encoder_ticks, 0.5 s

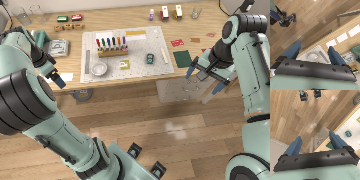R joints -47 28 -14 64 -15 92 33, 363 12 1077, 0 0 -100, 0 100 0, 94. L joints 64 -13 -5 106 0 65 -72, 61 526 981, 0 1 -100, 2 100 1, 94. Torso joints 267. Camera 6 39 1528, 37 28 -89, 61 -79 0
1510,2372,1893,2777,1876,3096,2428,94,2775,1902,1992,3249,2049,2783,1234,94,267

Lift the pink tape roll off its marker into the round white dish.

1510,2372,1893,2776,1876,3096,2428,94,2690,1932,2175,3278,1847,2631,1347,94,267
